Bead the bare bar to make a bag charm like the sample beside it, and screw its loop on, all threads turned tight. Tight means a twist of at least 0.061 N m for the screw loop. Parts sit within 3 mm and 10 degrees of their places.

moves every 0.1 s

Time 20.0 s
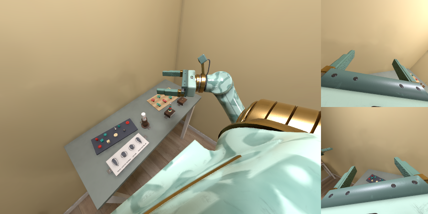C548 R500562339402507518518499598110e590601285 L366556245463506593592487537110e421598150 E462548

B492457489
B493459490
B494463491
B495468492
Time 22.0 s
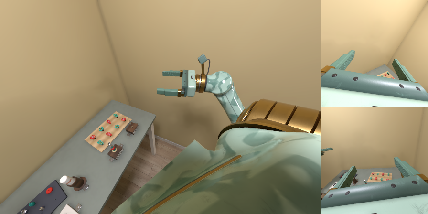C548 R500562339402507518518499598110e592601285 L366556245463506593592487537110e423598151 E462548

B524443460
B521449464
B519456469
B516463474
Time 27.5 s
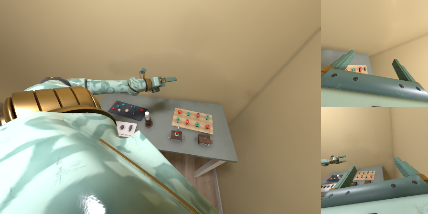C550 R609561243507507599600499493110e566600146 L512602384582526551552428453110e406564326 E545550

L425574533488474527500e502465516
L414564528491474529500
L408551523494475530500
L406537517495478529500
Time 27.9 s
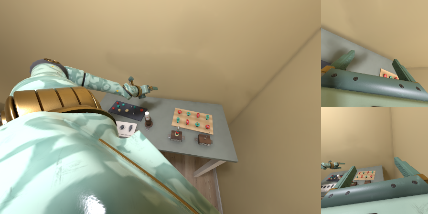C550 R609561243507507599600499493110e566600146 L477630397540560569588454489110e407551331 E545550

L410524511496480527500
L419512507498483525500
L431505504499486521500e504484505
L445500503499488517500e502489503
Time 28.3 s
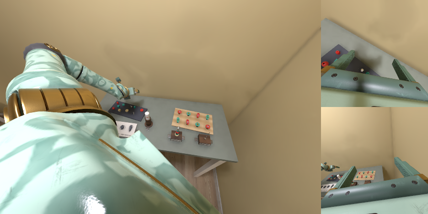C550 R609561243507507599600499493110e566600146 L442638401498570572598488514110e409541335 E545550

L461498501499491512500e500494502
L478498500500495507500e500497501
L493498499e500500501
hold
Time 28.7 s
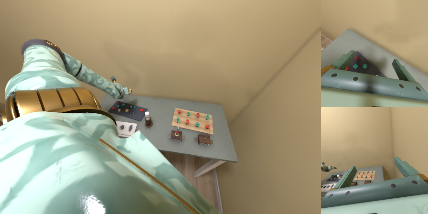C550 R609561243507507599600499493110e566600146 L430637401484569570598500522110e409539335 E545550

hold
hold
hold
hold
L501505495500500500491
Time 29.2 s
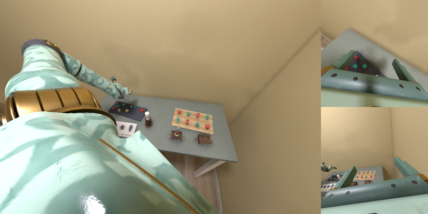C550 R609561243507507599600499493110e566600146 L431637401484569570597500522110e409539335 E545550

L503512489500500500466
L505523479
L506530472500500499476
L507534468
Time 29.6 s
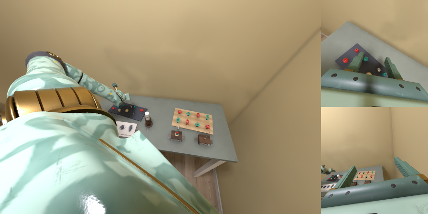C550 R609561243507507599600499493110e566600146 L433646393484569570597500522051e407549332 E545550

L507533469499500500491
L505526476
L503516484500500500500
L502508492
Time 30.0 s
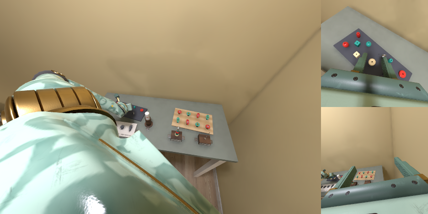C550 R609561243507507599600499493110e566600146 L435657383484570570597500522042e405561326 E545550

hold
hold
hold
hold
L498505503
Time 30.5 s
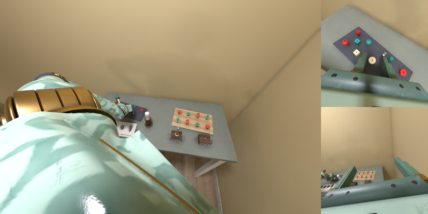C550 R609561243507507599600499493110e566600146 L435658382484570570597500522042e405562326 E545550

L497512505
L498516505
L499517503501500500500
L499514501
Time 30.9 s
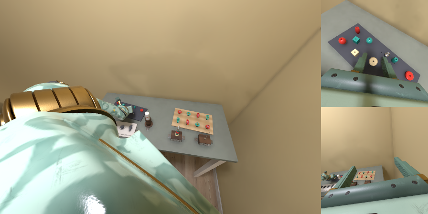C550 R609561243507507599600499493110e566600146 L434665384484569570597500523042e405568323 E545550

L500509500
L500503500
hold
hold
L500500500500500500460
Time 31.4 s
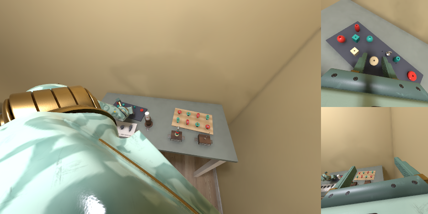C550 R609561243507507599600499493110e566600146 L434667384484569570597500522042e406571322 E545550

L500500500500500500460
L500499500500500500466
hold
hold
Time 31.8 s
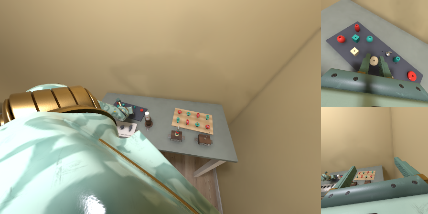C550 R609561243507507599600499493110e566600146 L434667384484569570597500522025e406571322 E545550

hold
L500494500
L501486500
L504474499
L509465496499502500500
